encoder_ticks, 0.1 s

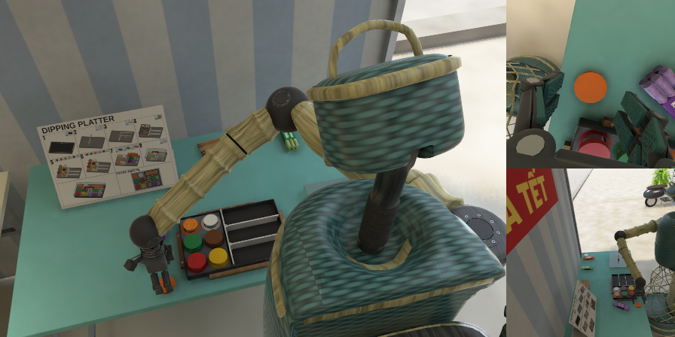R joints 92 -22 64 92 90 63 22, 406 410 862, 0 0 -100, 100 3 0, 80. Torso joints 763. Base. Camera -292 244 2039, 66 -12 -74, -21 -98 -3
3091,1802,2775,3097,3078,2767,2296,80,763,0,0,2048

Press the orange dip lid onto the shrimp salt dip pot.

3091,1801,2775,3096,3078,2768,2296,80,763,0,0,2048
